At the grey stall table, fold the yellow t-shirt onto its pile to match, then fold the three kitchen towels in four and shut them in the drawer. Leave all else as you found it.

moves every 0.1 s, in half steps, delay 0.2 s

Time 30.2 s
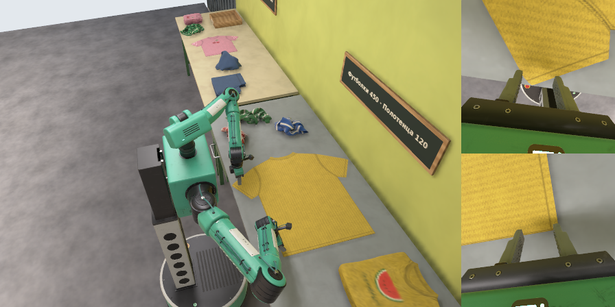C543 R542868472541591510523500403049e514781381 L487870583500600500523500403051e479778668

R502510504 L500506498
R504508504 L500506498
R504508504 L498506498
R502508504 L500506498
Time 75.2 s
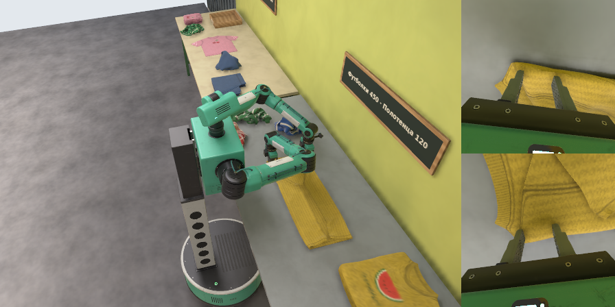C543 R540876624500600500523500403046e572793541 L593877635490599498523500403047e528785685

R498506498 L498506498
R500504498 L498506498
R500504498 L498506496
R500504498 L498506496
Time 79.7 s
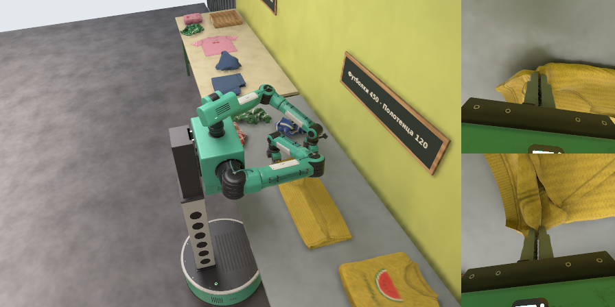C543 R544865609499600503523503403004e579786527 L596866621489599501523503403002e534782678

R507456461504500502500 L507456461504500500500
R507456461504500502500 L507454461504500500500
R507456461504500502500 L508454463506500500500
R508458463504500502500 L508456463506500500500
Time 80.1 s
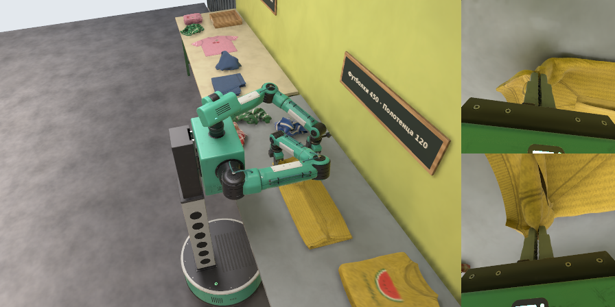C543 R545856602499600506523506403004e583780518 L598856613490599504523506403002e538776673

R508462467 L506460466
R506466472504500500500 L506464470504500500500
R502472478 L502472478
R501480482 L501478482e511488481
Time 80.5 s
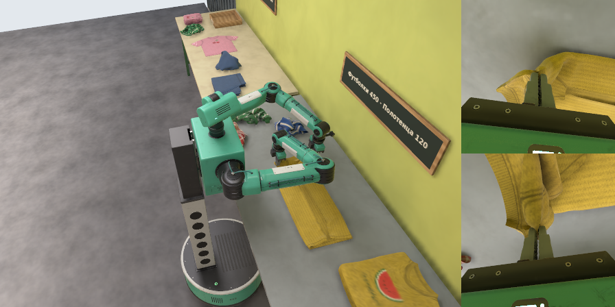C543 R547848595498600508523509403004e584776508 L599848606490599507522509403002e541772668

R501488490 Le507490487
hold
hold
L500498500
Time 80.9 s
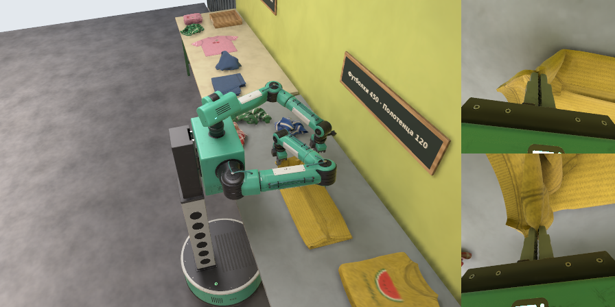C543 R548844592498600509523510403004e585773503 L600844603490599509523511403002e543769665

hold
hold
hold
hold
hold
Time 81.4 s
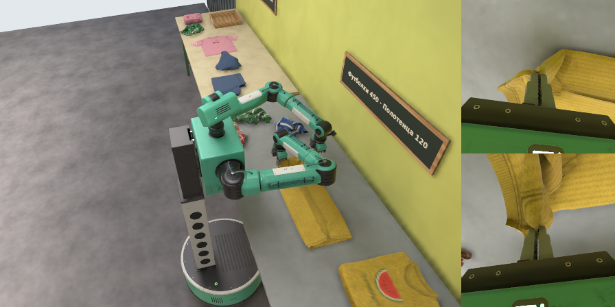C543 R548844592498600509523509403004e585773503 L600844603490599508523510403002e543769665

hold
B500498500
B500491500
B500480500
R500498494502500502500 L500498494502502500500 B501468501
R499498490 B501457501
L499498492502500500500 B501447500
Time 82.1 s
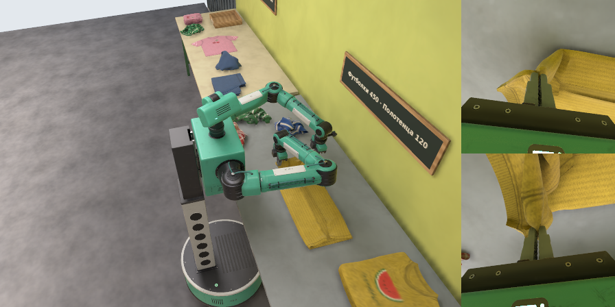C543 R548844589498600509523509403004e586773499 L601845601490599508523510403002e544769661

B500440500
B501435501
B501431501
B501431501
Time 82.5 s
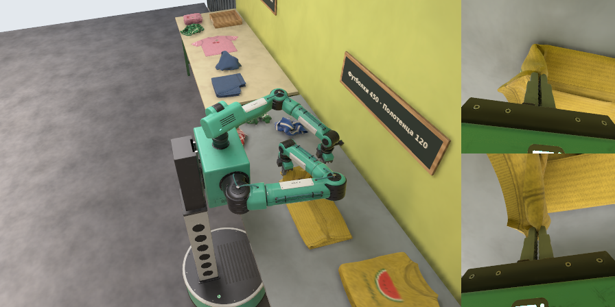C543 R554844568497599510523510403004e591774479 L606845579490599509522511403002e549769641

L500498498 B501433500
B501437500
B501444500
B501452501
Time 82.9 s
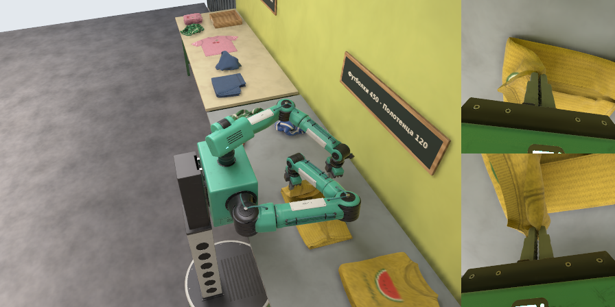C543 R561844541497599510524510403004e598774452 L613845552490599509523511403002e556769614

B501462500
B500473500
B500486500
hold
